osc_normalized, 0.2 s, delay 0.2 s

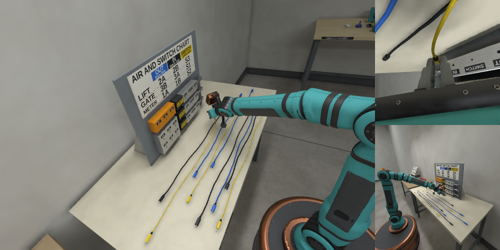R 649 -428 76, 54 -53 -66, 70 71 0, 12. Camera 409 413 756, 34 -68 -65, -93 -34 -13

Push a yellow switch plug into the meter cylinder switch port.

[0.024, 0.014, 0.007, 0.003, 0.004, 0.138, 1.00]
